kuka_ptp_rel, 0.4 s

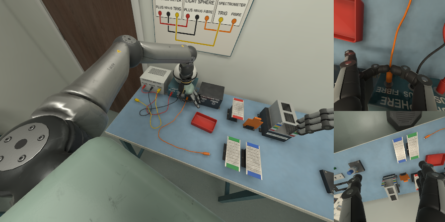R joints -36 141 51 107 -79 38 57, 495 -261 1170, 0 0 -100, 0 100 0, 126, tips 0 -75 145, 23 74 147, 0 74 147, -23 74 147. L joints 93 29 -113 64 -68 19 48, 644 235 891, -3 -14 -99, -18 97 -14, 0, tips 0 11 129, 23 -84 143, 0 -7 131, -23 -80 145. Torso joints 756. Base. Head 33 51. Camera 118 41 1477, 52 34 -78, 55 -84 0

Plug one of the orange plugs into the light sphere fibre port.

R: PTP_REL {A1 0.18, A2 -0.19, A3 0.06, A4 0.30, A5 -0.06, A6 -0.02, A7 0.13}
L: PTP_REL {A1 0.45, A2 1.86, A3 1.00, A4 4.03, A5 -0.34, A6 -1.62, A7 1.79}
